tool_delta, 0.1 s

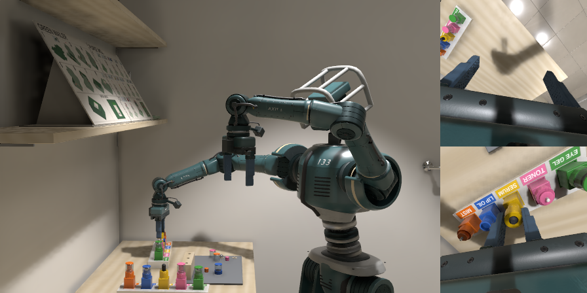R -250 523 2117, 0 100 2, -21 2 -98, 28. L 52 196 1434, 0 100 0, 48 0 -88, 110. Base. Camera 1485, 0 7 100, 100 0 0

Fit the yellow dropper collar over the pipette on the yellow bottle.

R500500504500500500472 B500500500
